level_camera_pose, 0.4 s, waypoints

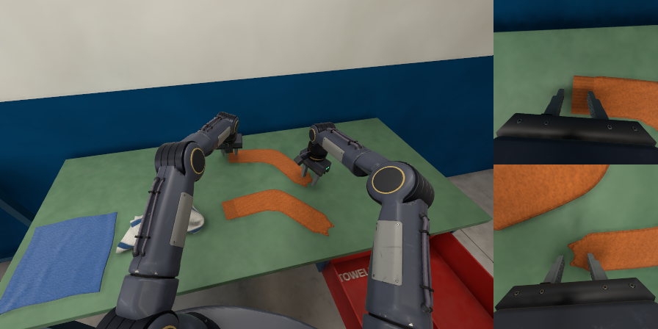R 249 655 569, 0 100 0, -60 0 80, 44. L -77 653 721, -2 94 34, 100 0 7, 44. Base. Camera 1502, 0 71 70, 100 0 0
R562664392500600500440500580044 L481663430498594534600500507044 B500500500

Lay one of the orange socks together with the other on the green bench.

R562667392500600500440500580044 L481666430498594534600500507044
